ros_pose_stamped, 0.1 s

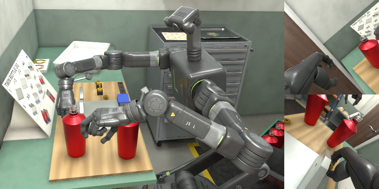R 604 29 66, 0 1 -100, 0 100 1, 19, tips 15 29 124, 24 64 126, 6 61 125, -10 43 56, -22 42 51. L 513 397 237, 41 -8 -91, -89 15 -42, 40, tips 15 -19 124, 24 -75 126, 7 -74 125, -10 -40 66, -21 -39 59. Base. Camera 536 1123 762, -19 -87 -46, -98 19 5
right_pose: {position: {x: 0.6043, y: 0.0295, z: 0.0660}, orientation: {x: 0.000, y: 1.000, z: 0.003, w: 0.001}}
right_gripper: {position: 0.0187}
right_thumb: {thumb_x: 0.0153, thumb_y: 0.0288, thumb_z: 0.1243}
right_index: {index_x: 0.0237, index_y: 0.0643, index_z: 0.1256}
right_middle: {middle_x: 0.0065, middle_y: 0.0608, middle_z: 0.1251}
right_ring: {ring_x: -0.0097, ring_y: 0.0429, ring_z: 0.0559}
right_little: {little_x: -0.0218, little_y: 0.0419, little_z: 0.0509}
left_pose: {position: {x: 0.5130, y: 0.3974, z: 0.2372}, orientation: {x: -0.629, y: 0.747, z: -0.167, w: 0.137}}
left_gripper: {position: 0.0402}
left_thumb: {thumb_x: 0.0146, thumb_y: -0.0191, thumb_z: 0.1241}
left_index: {index_x: 0.0238, index_y: -0.0746, index_z: 0.1255}
left_middle: {middle_x: 0.0066, middle_y: -0.0740, middle_z: 0.1249}
left_ring: {ring_x: -0.0098, ring_y: -0.0400, ring_z: 0.0658}
left_little: {little_x: -0.0213, little_y: -0.0393, little_z: 0.0594}
base: {forward: 0.0000, left: 0.0000, turn_left: 0.000}

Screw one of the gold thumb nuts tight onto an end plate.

right_pose: {position: {x: 0.6037, y: 0.0291, z: 0.0707}, orientation: {x: 0.000, y: 1.000, z: 0.004, w: 0.001}}
right_gripper: {position: 0.0042}
right_thumb: {thumb_x: 0.0179, thumb_y: 0.0506, thumb_z: 0.1173}
right_index: {index_x: 0.0216, index_y: 0.0511, index_z: 0.1215}
right_middle: {middle_x: 0.0058, middle_y: 0.0519, middle_z: 0.1210}
right_ring: {ring_x: -0.0098, ring_y: 0.0431, ring_z: 0.0558}
right_little: {little_x: -0.0212, little_y: 0.0410, little_z: 0.0518}
left_pose: {position: {x: 0.5127, y: 0.3974, z: 0.2377}, orientation: {x: -0.629, y: 0.747, z: -0.167, w: 0.137}}
left_thumb: {thumb_x: 0.0147, thumb_y: -0.0192, thumb_z: 0.1241}
left_index: {index_x: 0.0238, index_y: -0.0746, index_z: 0.1249}
left_middle: {middle_x: 0.0066, middle_y: -0.0741, middle_z: 0.1249}
left_ring: {ring_x: -0.0099, ring_y: -0.0401, ring_z: 0.0651}
left_little: {little_x: -0.0207, little_y: -0.0394, little_z: 0.0596}
base: {forward: 0.0000, left: 0.0001, turn_left: 0.000}
